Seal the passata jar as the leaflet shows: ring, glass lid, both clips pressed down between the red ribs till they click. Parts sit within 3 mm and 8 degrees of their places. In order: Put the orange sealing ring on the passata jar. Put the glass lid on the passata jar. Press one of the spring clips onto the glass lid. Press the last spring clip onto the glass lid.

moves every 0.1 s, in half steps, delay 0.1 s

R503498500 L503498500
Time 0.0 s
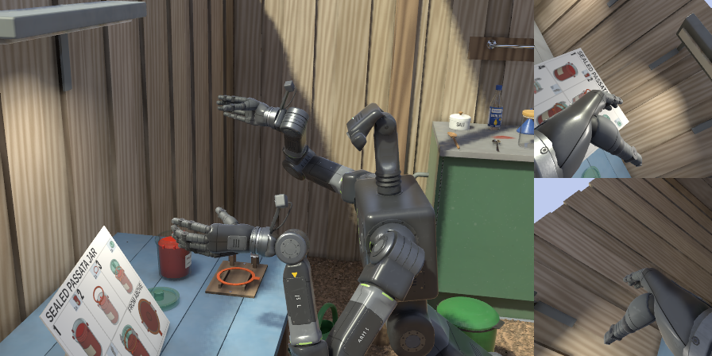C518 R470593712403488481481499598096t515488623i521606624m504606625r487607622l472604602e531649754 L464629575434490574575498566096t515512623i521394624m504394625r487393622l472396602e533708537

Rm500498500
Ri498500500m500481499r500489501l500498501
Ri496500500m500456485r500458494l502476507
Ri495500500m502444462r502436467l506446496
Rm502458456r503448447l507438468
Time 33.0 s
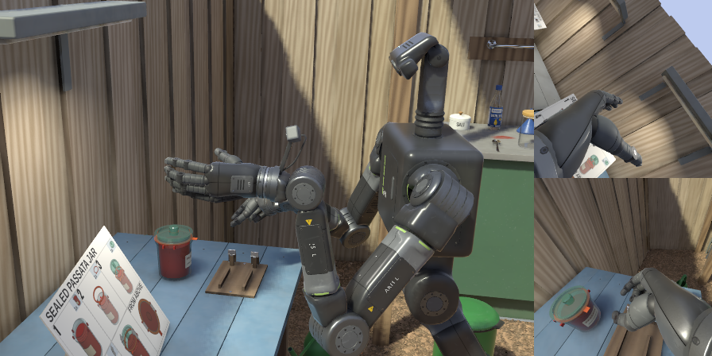C518 R483669671425566504504500600020t515522624i515571626m506544574r490540566l479539560e569682685 L467585540432490572573498569096t515512623i521394624m504394625r487393622l472396602e538666522

R591572495501532498500e602522445
R571572497501526498500e577508474
R544558499501520498500
R530544501500514500500
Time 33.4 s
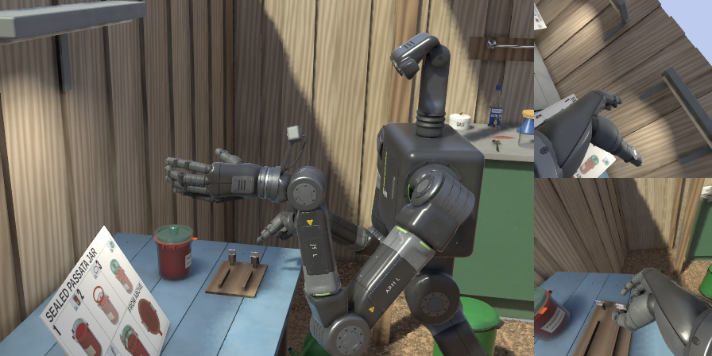C518 R503684671428566520526499597020t515522624i515571626m506544574r490540566l479539560e591688672 L468585540432490572573498569096t515512623i521394624m504394625r487393622l472396602e538666522

R513522500
R506508499
hold
hold
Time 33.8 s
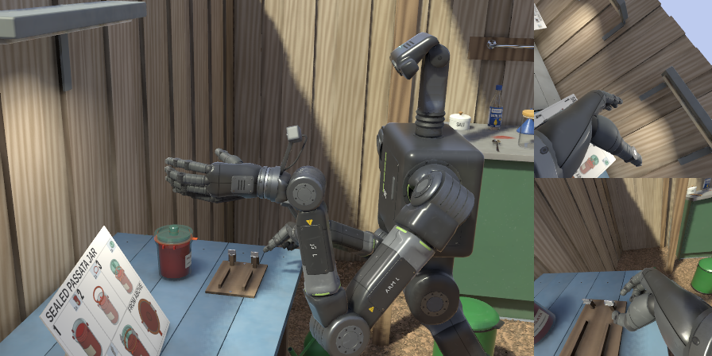C518 R506688671429566524531499595020t515522624i515571626m506544574r490540566l479539560e594688671 L468585540432490572573498569096t515512623i521394624m504394625r487393622l472396602e538666522

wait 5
R498500503
hold
hold
hold
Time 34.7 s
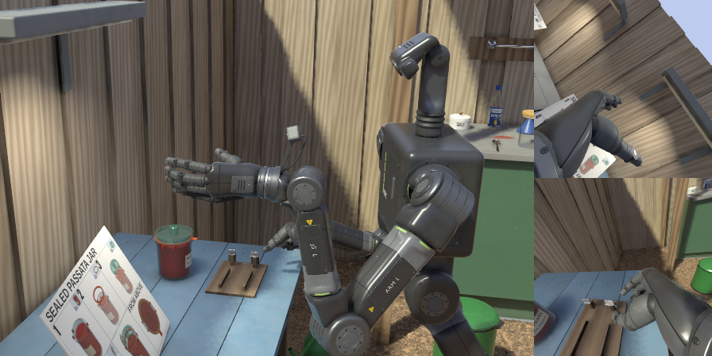C518 R505688671429566523531499595020t515522624i515571626m506544574r490540566l479539560e594688671 L468585540432490572573498569096t515512623i521394624m504394625r487393622l472396602e538666522

R481510518
R461520533501500498500
R453528540
R460532532
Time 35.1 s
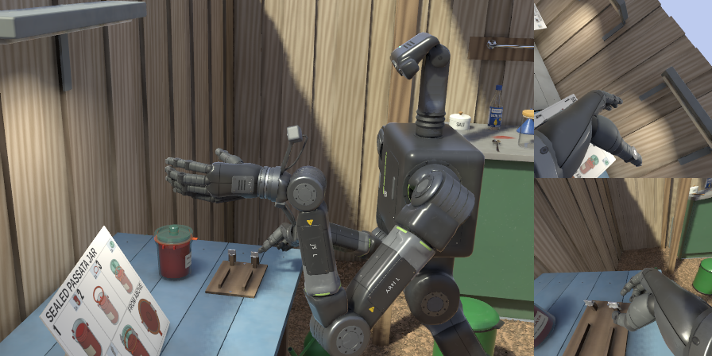C518 R500692675429567524531498595020t515522624i515571626m506544574r490540566l479539560e591688673 L468585540432490572573498569096t515512623i521394624m504394625r487393622l472396602e538666522

R473532522e490498513
R484530510e495498509
R495518503
hold
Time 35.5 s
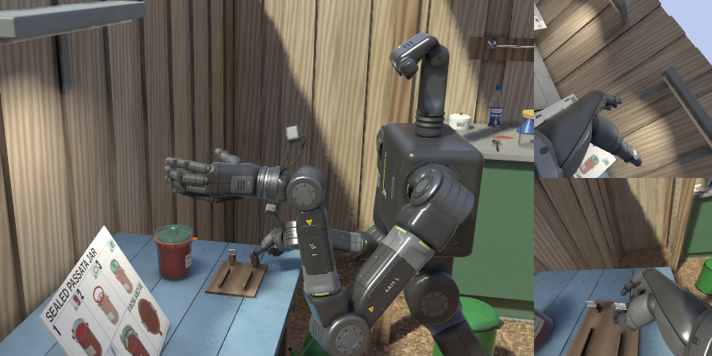C518 R495697678429567524531498595020t515522624i515571626m506544574r490540566l479539560e589687674 L468585540432490572573498569096t515512623i521394624m504394625r487393622l472396602e538666522

hold
R500500500t500503500i500496500
Rt500505500i500494500
Rt500505500i500494500
Rt500505500i500493500
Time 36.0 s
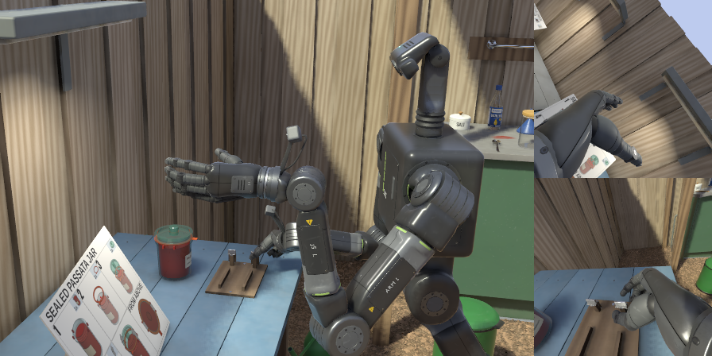C518 R495698678429567524530498595016t515525624i515569626m506544574r490540566l479539560e590687674 L468585540432490572573498569096t515512623i521394624m504394625r487393622l472396602e538666522

Rt500504500i500493500
Rt500504500i501493500
Rt500504500i501493500
Rt500504500i501493500
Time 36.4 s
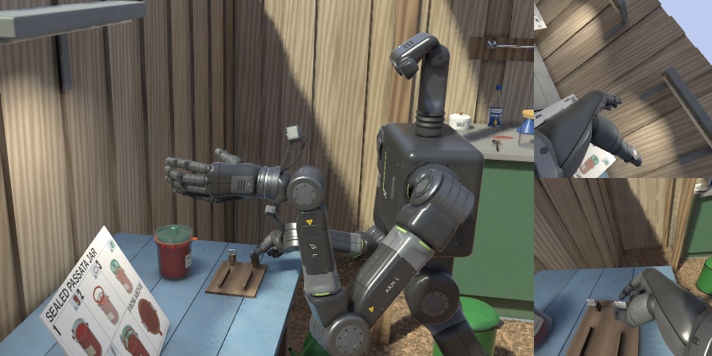C518 R495698678429567524530498595007t515530624i515560626m506544574r490540566l479539560e590687674 L468585540432490572573498569096t515512623i521394624m504394625r487393622l472396602e538666522

Rt500504500i501493500
Rt500505500i501494499
Rt500505500
Rt500505500
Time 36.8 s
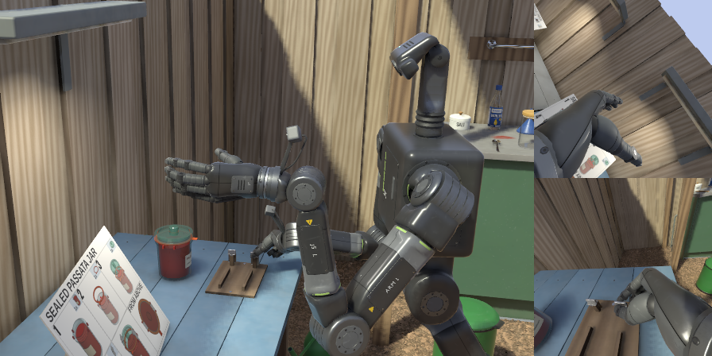C518 R495698678429567524531498595000t515535625i517551626m506544574r490540566l479539560e590687674 L468585540432490572573498569096t515512623i521394624m504394625r487393622l472396602e538666522

Rt500504499i500496499l500500499
Rt501508497i501492497m500500497r500500498l500500498
Rt501512495i502488495r500500497l501500497
Rm500500497
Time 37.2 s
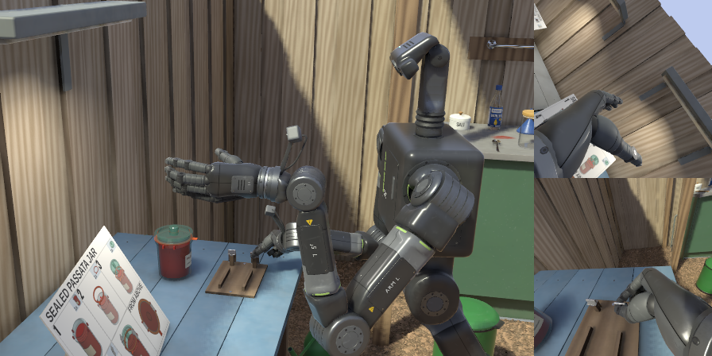C518 R495698678429567524531498595000t515536625i517551625m506544573r490540565l479539559e590687674 L468585540432490572573498569096t515512623i521394624m504394625r487393622l472396602e538666522

Ri502487495m500500497r500500497l501501497
Rm500500497r500500497
Rm500500497l500500498
Rm500500497r500500497l500500498
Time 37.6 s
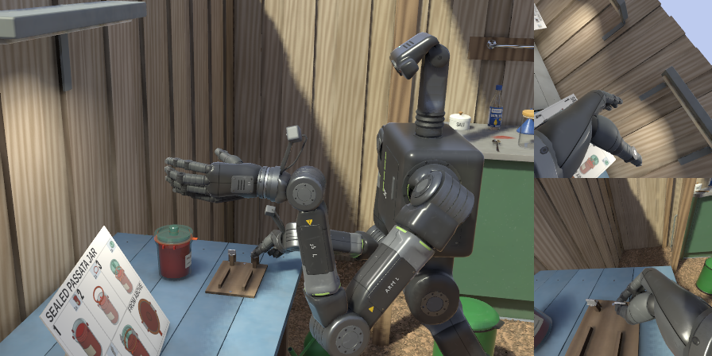C518 R495698678429567524531498595000t515537624i517551625m506544569r490540562l479540556e590687674 L468585540432490572573498569096t515512623i521394624m504394625r487393622l472396602e538666522

R502484501
R502460501m500500497r500501497l500501498
R494428501
R482398501m500500497r500501498l500501498e440498498
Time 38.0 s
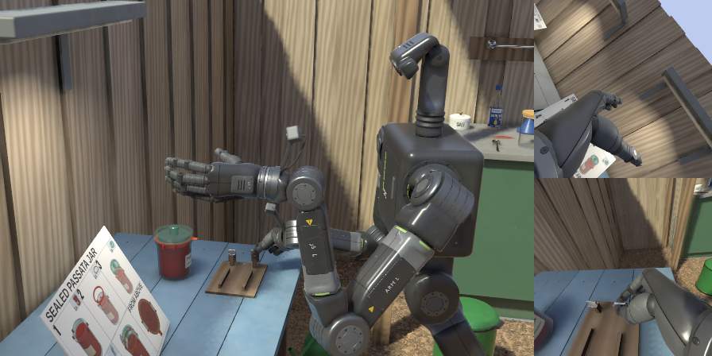C518 R496695678429567524530498595000t515536624i517550625m506544566r490540559l479540554e589687674 L468585540432490572573498569096t515512623i521394624m504394625r487393622l472396602e538666522

R467382500500498500500e411492496
R454378500i502488496m500501498r499501498e393484494
R436390500500496500500e383476487
R413410500t502512497l500501499e380466484
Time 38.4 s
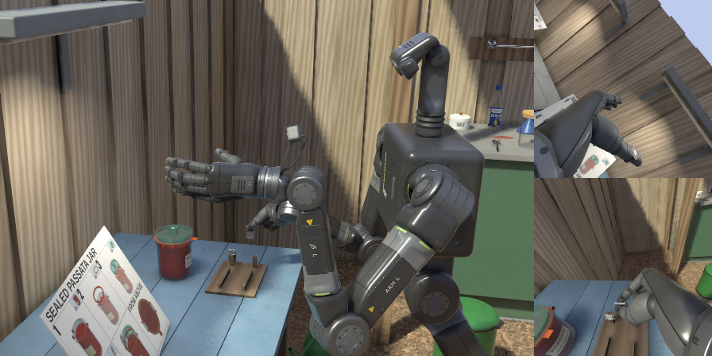C518 R489671678429567523529498596000t515536624i517550625m506545563r490542557l478541552e568685672 L468585540431490572573498569096t515512623i521394624m504394625r487393622l472396602e538666522

R393434500500496500500e385460481
R382456498e397456479
R376474499500496500500t502513496i501491497r500501500e409454479
R372488498e418452478
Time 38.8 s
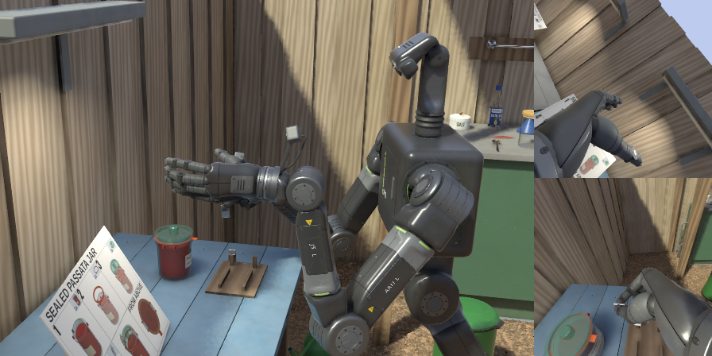C518 R467659677429567522528498596000t515535625i517549625m506545563r490542556l478542551e547676668 L467585540431490572573498569096t515512623i521394624m504394625r487393622l472396602e538666522

R380494500
R393498500499496502500
R416498500
R442500500
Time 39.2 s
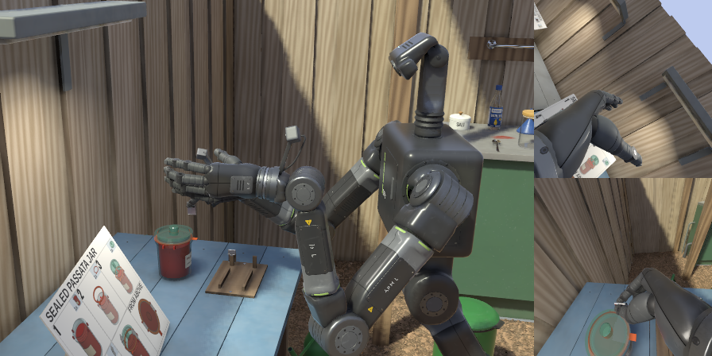C518 R447658677429568521526498596000t515536624i517550625m506545563r490543556l478542551e536669664 L467585540431490572573498569096t515512623i521394624m504394625r487393622l472396602e538666522

R466500501
R486500502
hold
hold
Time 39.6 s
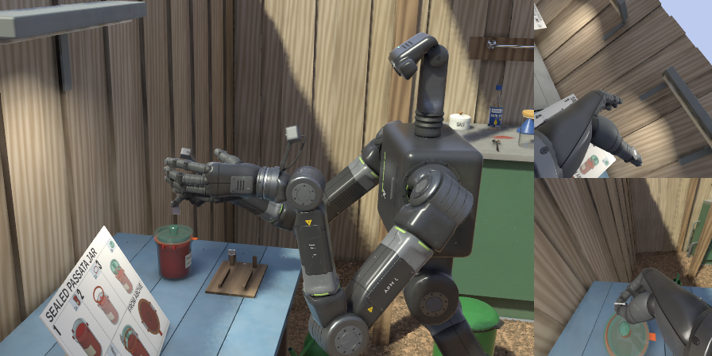C518 R438658676429567520525498597000t515536624i517550625m506545563r490543556l478542551e532665662 L467585540432490572573498569096t515512623i521394624m504394625r487393622l472396602e538666522

hold
hold
Rt503513496i502489496
hold
hold
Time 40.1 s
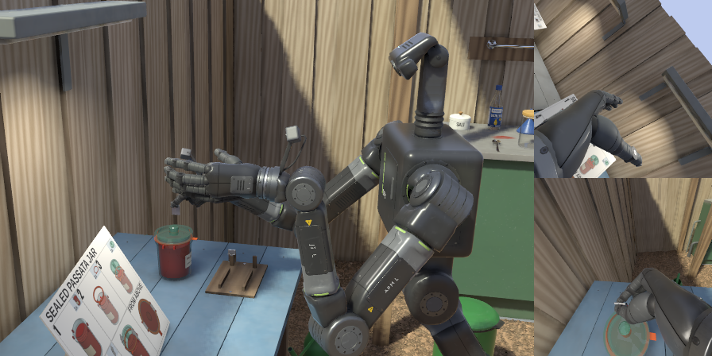C518 R438658676428567519525499597000t515536624i517550625m506545563r490543556l478542551e532665662 L467585540432490572573498569096t515512623i521394624m504394625r487393622l472396602e538666522

hold
hold
R504498501
hold
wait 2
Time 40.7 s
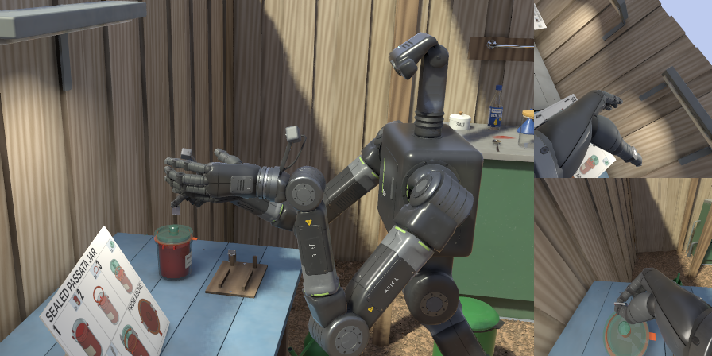C518 R438658676428567519525499597000t515536625i517550625m506545563r490543556l478542551e532665662 L467585540432490572573498569096t515512623i521394624m504394625r487393622l472396602e538666522

R505512522496498502500
R509528543493498502500
R510542551493498502500e527520534
R506546538493500502500e523518526
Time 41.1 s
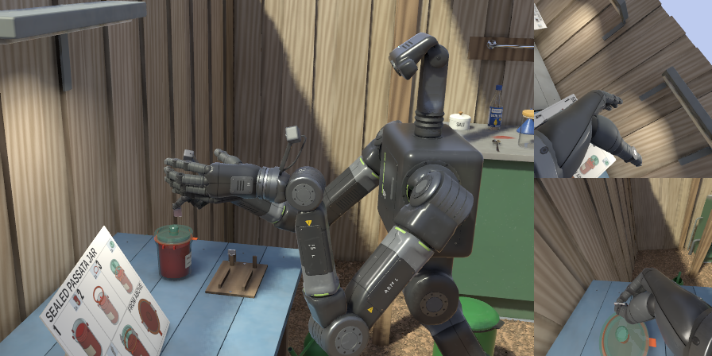C518 R439662681428567517524501597000t515536625i517550625m506545563r490543556l478542551e534667665 L467585540432490572573498569096t515512623i521394624m504394625r487393622l472396602e538666522

R504546521e519514515
R503540505e514508511
R502526497e506502515
R501516496e503498515
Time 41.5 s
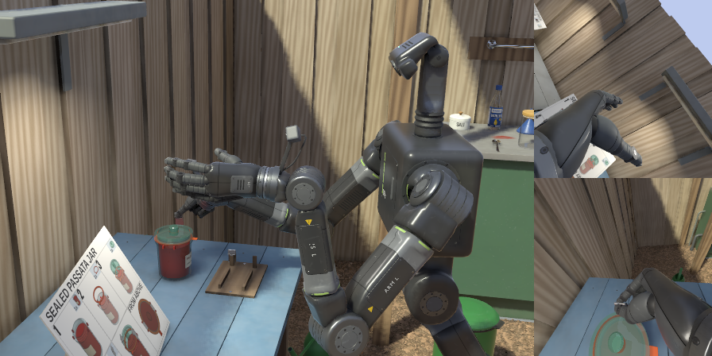C518 R439670684427567516524504597000t515536625i517550625m506545563r490543556l478542551e538669668 L467585540432490572573498569096t515512623i521394624m504394625r487393622l472396602e538666522

R501510498e501500508
R501506498e500500503
R502506497
R502506494
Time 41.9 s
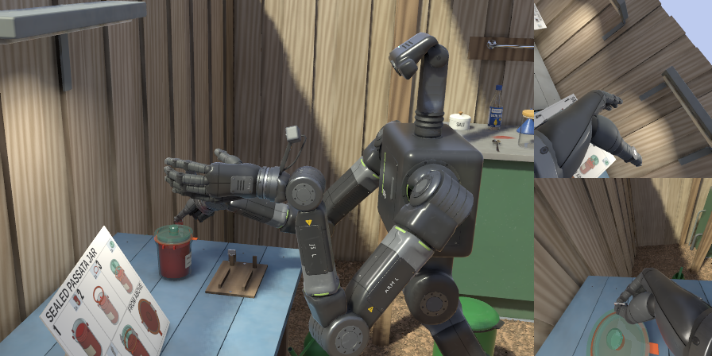C518 R439673684427567516524504597000t515536625i517550625m506545563r490543556l478542551e538669670 L467585540432490572573498569096t515512623i521394624m504394625r487393622l472396602e538666522

R502504494
R502504497
hold
hold
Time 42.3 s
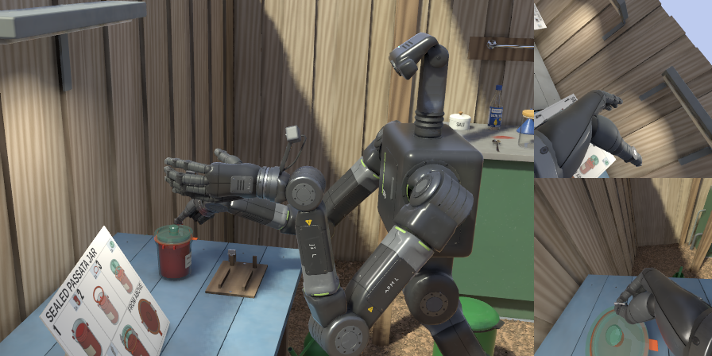C518 R439674683427567516524504597000t515536625i517550625m506545563r490543556l478542551e538670670 L467585540432490572573498569096t515512623i521394624m504394625r487393622l472396602e538666522

R502498501
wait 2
R502502501
R502506501
R502510501e501500506
R503510500e501498511
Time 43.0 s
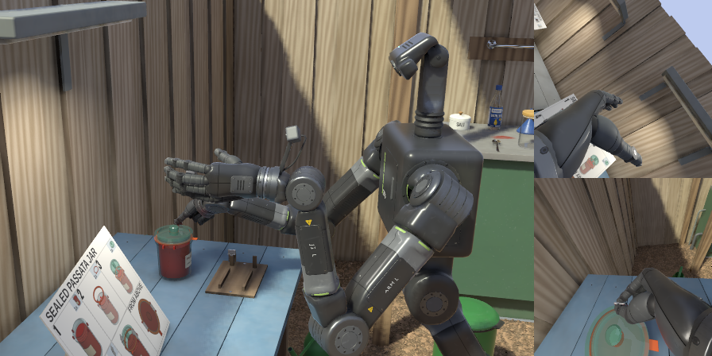C518 R439675683427567516524504597000t516536624i517550625m506545563r490543556l478542551e539670670 L467585540432490572573498569096t515512623i521394624m504394625r487393622l472396602e538666522

R503512500e502498514
R503516500e502498514
R503518500e503500510
R502520501
